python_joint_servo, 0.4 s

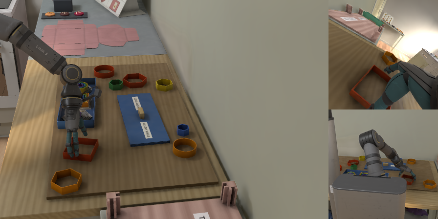R joints -38 33 -46 106 -21 51 121, 473 -119 902, 19 -6 -98, -29 -96 0, 81, tips 13 -17 100, 17 93 103, 4 96 101. Torso joints 516. Base. Camera 523 -1226 1661, 16 85 -50, 98 -17 3
arm.servo_j([-0.659, 0.569, -0.800, 1.857, -0.363, 0.885, 2.120])
arm.gripper.move(0.081)
arm.move_thumb(0.013, -0.017, 0.100)
arm.move_index(0.017, 0.093, 0.103)
arm.move_middle(0.004, 0.096, 0.101)
torso.move(0.516)
base.move(0.000, 0.000, 0.000)

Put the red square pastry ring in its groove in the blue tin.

arm.servo_j([-0.645, 0.592, -0.790, 1.852, -0.353, 0.867, 2.122])
arm.move_thumb(0.012, -0.018, 0.099)
arm.move_index(0.018, 0.096, 0.100)
